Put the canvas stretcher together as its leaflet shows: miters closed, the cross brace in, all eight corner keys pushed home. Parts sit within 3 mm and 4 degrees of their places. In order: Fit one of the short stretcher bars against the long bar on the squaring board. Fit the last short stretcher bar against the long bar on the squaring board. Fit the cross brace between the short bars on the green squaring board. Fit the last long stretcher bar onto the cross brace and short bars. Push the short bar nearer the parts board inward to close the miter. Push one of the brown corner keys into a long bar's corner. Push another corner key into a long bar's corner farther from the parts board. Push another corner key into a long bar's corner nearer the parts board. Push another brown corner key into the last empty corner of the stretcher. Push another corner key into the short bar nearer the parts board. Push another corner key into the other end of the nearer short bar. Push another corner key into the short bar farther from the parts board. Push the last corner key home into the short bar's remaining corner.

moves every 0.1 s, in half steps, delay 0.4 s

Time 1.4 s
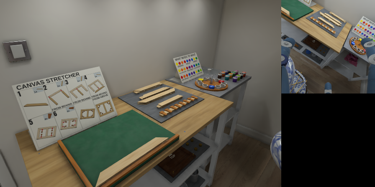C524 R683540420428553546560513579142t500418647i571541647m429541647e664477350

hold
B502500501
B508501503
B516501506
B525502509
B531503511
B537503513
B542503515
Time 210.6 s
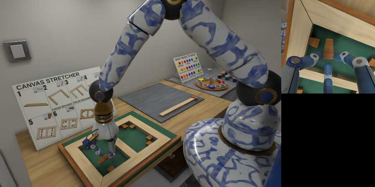C524 R469612373501600500445500583020t500480647i517511647m489506644e521486374

R486528504502486496500
R488530501
R495520496
R498512494
R497508495
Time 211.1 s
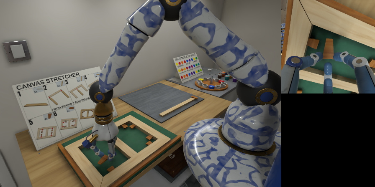C524 R468613373501600500443500582020t500480647i517511647m489506644e520487374

R497502495
R498500494
hold
R498502497
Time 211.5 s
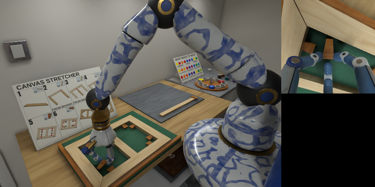C524 R466618373502600501440500580020t500480647i517511647m489506644e516491374

R497502495
R497500492
hold
hold
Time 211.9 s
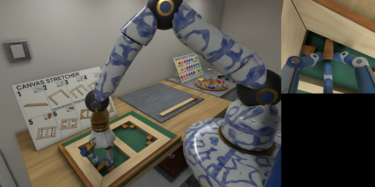C524 R466619372502600501440500580019t500480647i517511647m489506644e516492373

hold
R502498503
R503498505
R501498504505506497500
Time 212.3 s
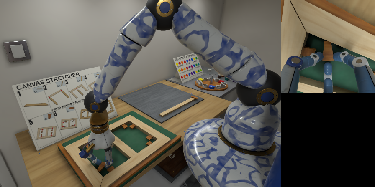C524 R465619371502600501440500580019t500480647i517511647m489506644e516492372

R498498501511512495500
R499498498509510496500
hold
hold
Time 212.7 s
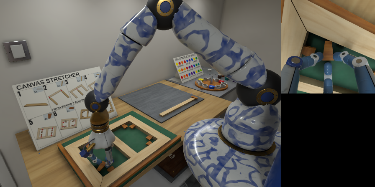C524 R466619371502600501440500580019t500480647i517510647m489506644e516492373

hold
R499500498498496501500
R496500498497492502500
R496500498
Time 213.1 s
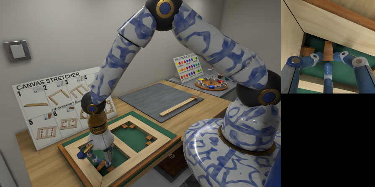C524 R466619372504600506445497584019t500480646i517510647m489506644e515492368

R498500494
R499500491
R497500492
R497500495
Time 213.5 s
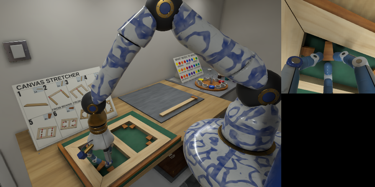C524 R465619372503600505443498582019t500481646i517510647m489506644e515492369

hold
hold
hold
R499500498498502501500
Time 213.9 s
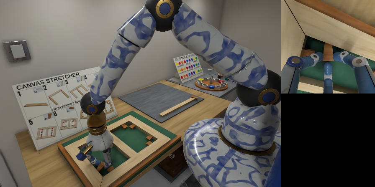C524 R465619370503600505442498582019t500480646i517510647m489506644e515493368

R498500494
R498498494500502500500
R498498494
R499500496
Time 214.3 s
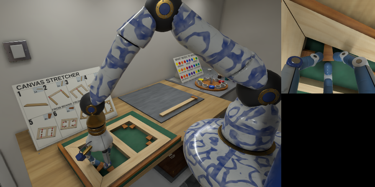C524 R464619370503600505443498582019t500480646i517510647m489506644e514493368

Rt500503499i498496499
R500498500t500501500i499498500
R500496500t500499500i501500500
R500492500t500499500i501500500m499501500
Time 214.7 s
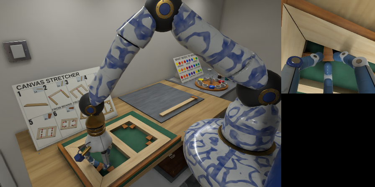C524 R464619368503600505444498583019t500480646i516511647m489506644e514493368

R500486500498502501500t500498500i502501500m498501500
R499484503486506507500t500497500i503501500m497502500
R502486506472510516500m496502501
R504488509468512521500t500499500m494503502
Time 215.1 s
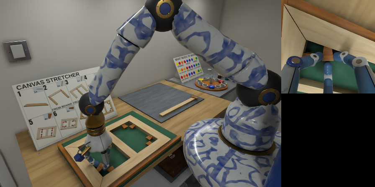C524 R464618368503600505444498583020t500480647i517511647m489506644e515493368

R503488505467512522500m495503502
R502494503466512521500m496503501
R501498504466514521500
R502502503464514522500
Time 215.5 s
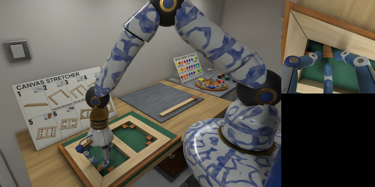C524 R464616368495600491448505585026t500477647i520512647m485508645e518490374

R502504503467512522500
R499502503478508514500m499500501
hold
Rm499500500
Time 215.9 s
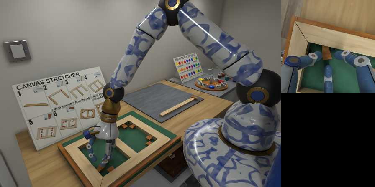C524 R464615368478593469455519587030t500477647i520512647m481511646e525491394

hold
hold
R501504497
R502510492500498500500
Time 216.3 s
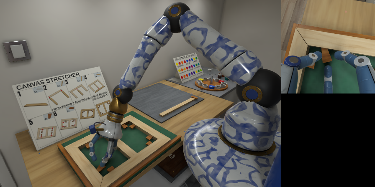C524 R463615367469586459457526587031t500477647i520512647m480512647e532497410

R500510493
R499506496
R502500492
R503496486
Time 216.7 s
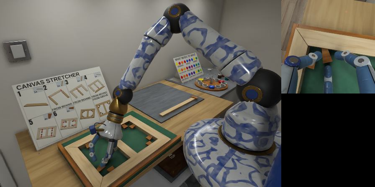C524 R463616367469586459457526586031t500477647i520512647m480512646e531498410

R504494485
R504496488
R502496489
R499496488
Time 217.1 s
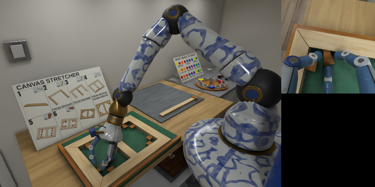C524 R464617365469586459457526586031t500477647i520512647m480512646e530499410

R499498488
R499498491
R498498494
hold
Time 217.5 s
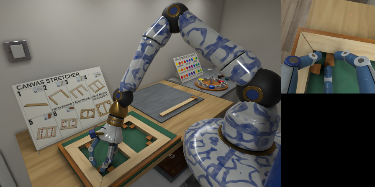C524 R464616362469586459457526586031t500477647i520512647m479512647e530497408

hold
hold
R502494503
R502488503
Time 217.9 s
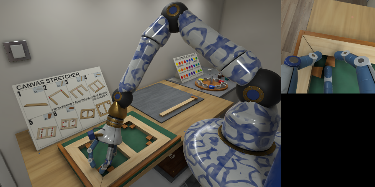C524 R464615360469586459457526586031t500477647i520512647m479512647e529497407

R505478504
R506472506t500498500i502501500m499501500
R513478513506498501500
R523488523513496501500
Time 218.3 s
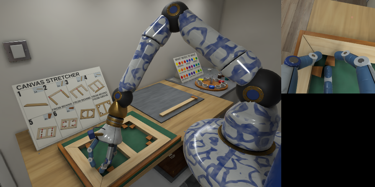C524 R464615361469586459457526586031t500477647i520512647m479512647e529497407

R543488543526492502500
R561484563536490503500
R573480574542488501500
R576480582543486500500
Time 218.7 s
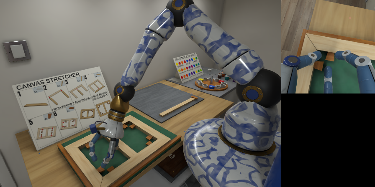C524 R466610363469587461456523587034t500475647i522513647m479512647e533492406

R580480584544484497500
R581484585540482495500
R582486587536480493500
R582488590533480492500
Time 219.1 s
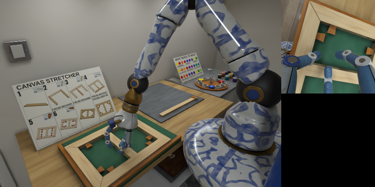C524 R480606378469594482448499586035t500475647i522513647m478513647e540480396

R582492590529478490500
R582494590526476488500
R583496591523476487500
R583498591520476487500
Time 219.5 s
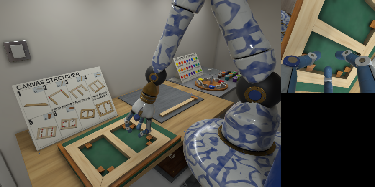C524 R498603397473596504436479574035t500475647i522513647m478513647e549470385

R584498593518474483500
R584498593516474484500
R583500591516474484500
R581500593515474483500
